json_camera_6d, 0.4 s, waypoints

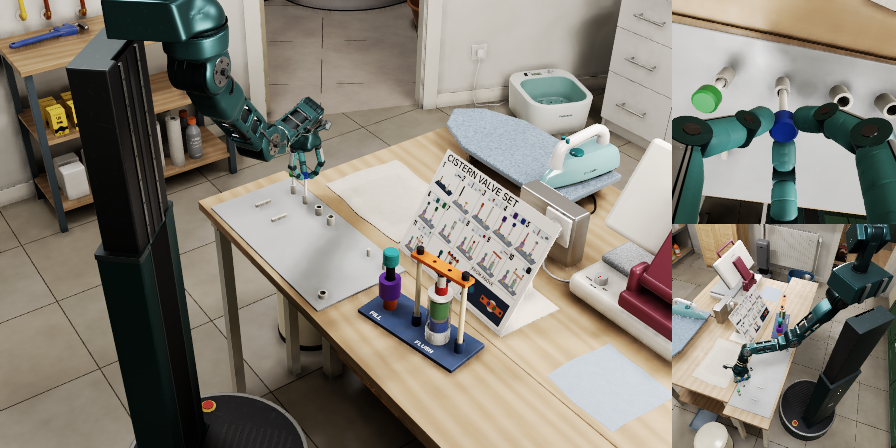R -88 -145 2482, 1 81 58, 26 56 -79, 16, tips 0 -17 152, 14 8 152, -14 8 152. Base. Camera 1431, -1 -81 -58
{"arm": {"position": [-0.088, -0.145, 2.482], "rotation": [0.966, -0.157, 0.206, 0.259, 0.558, -0.788], "gripper": 0.016, "thumb": [0.000, -0.017, 0.152], "index": [0.014, 0.008, 0.152], "middle": [-0.014, 0.008, 0.152]}, "base": [0.000, 0.000, 0.000]}

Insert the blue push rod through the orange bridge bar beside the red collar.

{"arm": {"position": [-0.035, -0.170, 2.400], "rotation": [0.985, -0.109, 0.133, 0.172, 0.573, -0.801], "gripper": 0.002, "thumb": [0.000, -0.008, 0.147], "index": [0.001, 0.001, 0.145], "middle": [-0.001, 0.001, 0.145]}, "base": [0.000, 0.000, 0.000]}
